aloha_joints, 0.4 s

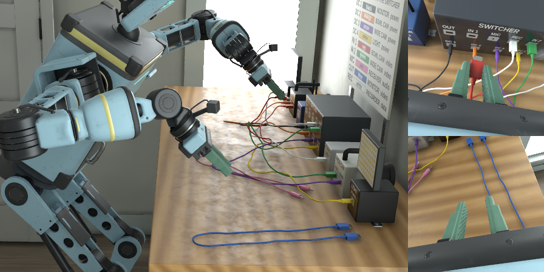R joints 136 96 -95 130 -104 57 27, 482 -414 154, 69 14 -71, 19 -98 0, 30. L joints 144 53 -107 121 -122 72 80, 583 242 162, 70 5 -71, 8 -100 1, 20. Torso joints 347. Base. Camera 617 -1709 679, -14 93 -33, 99 16 4
[2.507, 0.922, -1.867, 2.114, -2.128, 1.249, 1.405, 0.18, 2.369, 1.677, -1.656, 2.261, -1.816, 0.998, 0.478, 0.28, 0.347, 0.000, 0.000, 0.000]

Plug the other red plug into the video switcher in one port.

[2.396, 0.833, -1.923, 1.945, -2.252, 1.206, 1.511, 0.00, 2.369, 1.677, -1.656, 2.261, -1.815, 0.997, 0.477, 0.28, 0.347, 0.000, 0.000, 0.000]
